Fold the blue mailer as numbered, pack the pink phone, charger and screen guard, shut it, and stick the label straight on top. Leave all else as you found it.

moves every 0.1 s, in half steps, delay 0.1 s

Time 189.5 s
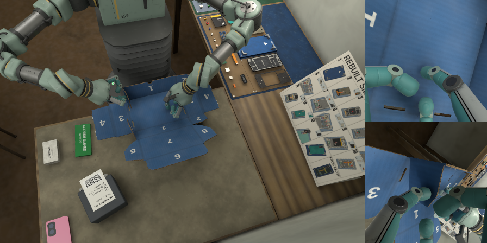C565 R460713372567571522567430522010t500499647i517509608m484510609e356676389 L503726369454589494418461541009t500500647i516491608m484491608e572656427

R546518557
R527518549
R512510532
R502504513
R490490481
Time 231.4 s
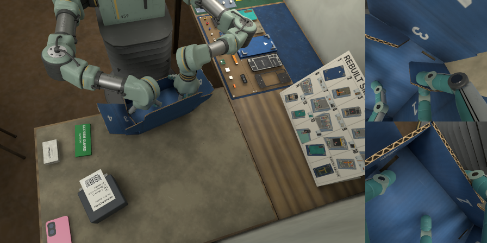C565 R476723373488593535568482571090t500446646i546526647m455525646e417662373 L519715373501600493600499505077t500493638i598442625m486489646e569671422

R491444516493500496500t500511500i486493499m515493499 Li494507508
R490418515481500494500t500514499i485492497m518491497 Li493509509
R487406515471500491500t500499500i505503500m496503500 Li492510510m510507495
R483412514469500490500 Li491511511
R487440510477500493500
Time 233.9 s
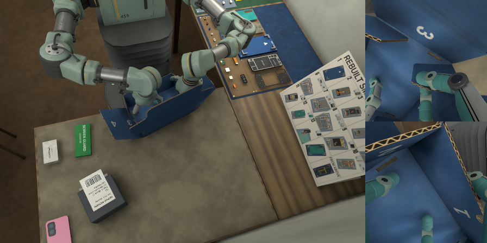C565 R477725373487597521551488585083t500451646i544525646m459526645e415659374 L519717373494600504600506506070t500493638i592452634m485491646e569672422

Rt500498501m496498502 L503496508520488507500
L510498519514478499500
Rt500498501m495498502 L513498527510470495500i500500499
L515498529508468494500
Rt500498501m494498501 L512498520507476495500
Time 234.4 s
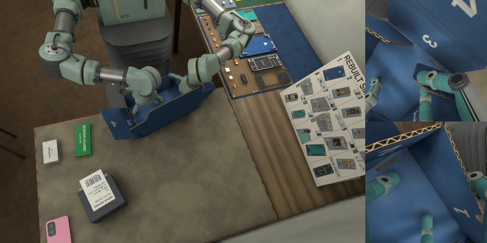C565 R477724374488597521551488585083t500450647i544525646m459526646e415659374 L521716376490598515598507519074t500494639i595445629m484489646e568672422

hold
Rm493498501
Rm492498501
hold
Ri494496500 L499500502
Ri496497501
hold
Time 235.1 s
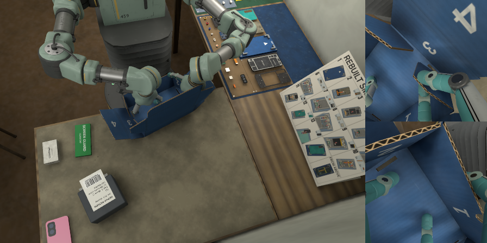C565 R477724374488597521550488586082t500450647i543525646m459525647e415659374 L522716378490598516596505527074t500495640i595445629m484487647e570672423

Ri497498502m495499501
hold
hold
Ri496498501
hold
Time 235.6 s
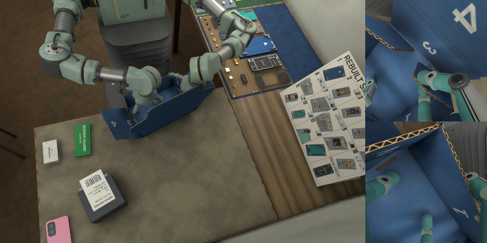C565 R477724374488597521550488586080t500450647i540523648m459525647e415659374 L522716378490598516596505527074t500495640i595445629m484487647e570672423

hold
hold
hold
L496500505
L496502507500498497500
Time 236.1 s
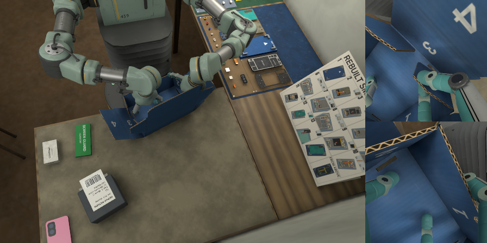C565 R477724374488597521550488586079t500450647i539522649m459525647e415659374 L522716378490598516596505527074t500495640i595445629m484487647e570672423

L495502509
L495502509498498499500
L495502509
L495502509500498500500
hold
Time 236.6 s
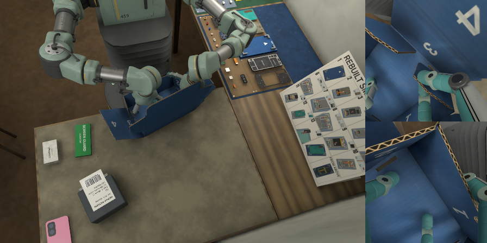C565 R477724374487597521550488586079t500450647i539522649m460526647e415659374 L521717379491598515596505528074t500495640i595445629m484487647e570673423

hold
hold
Ri492496498
Ri487493499
hold
hold
